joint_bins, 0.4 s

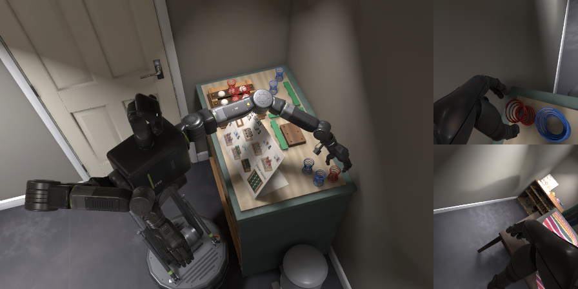R joints -9 146 39 114 -63 58 -125, 399 -174 463, 0 0 -100, 100 0 0, 96, tips 15 -12 123, 21 106 124, 4 106 125, -13 107 122, -28 104 102. L joints 96 73 -120 55 113 -33 -10, 488 670 118, 1 0 -100, -96 -27 -1, 61, tips 15 -9 124, 23 -85 125, 6 -85 125, -10 -41 66, -21 -39 60. Torso joints 369. Base. Camera 890 -346 1607, -49 38 -79, 69 72 -8

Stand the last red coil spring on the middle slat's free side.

128 128 128 128 128 128 128 255 128 128 128 128 128 128 128 128 128 128 128 128 128 128 128 117 124 132 121 138 130 119 162 128 128 128 128 128 128 128 128 128 128 128 128 128 128 128 128 128 128 128
